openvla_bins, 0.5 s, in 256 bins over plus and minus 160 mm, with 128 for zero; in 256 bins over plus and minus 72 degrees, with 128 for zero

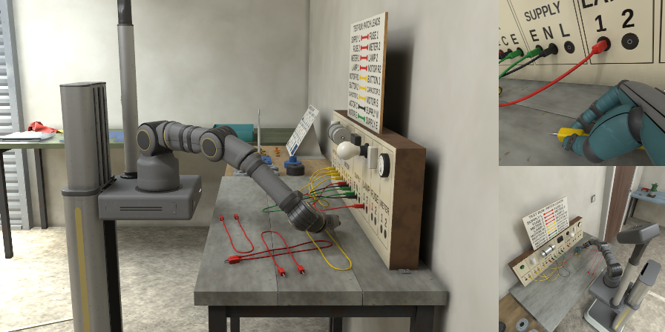R 218 178 1492, -13 35 93, 99 -3 15, 0, tips 13 30 104, 14 48 106, 5 34 54. Base. Camera 499, 0 -98 -21

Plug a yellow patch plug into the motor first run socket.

124 80 130 128 139 130 1 128 128 128 128 128 128 128 128 128 128 128 128
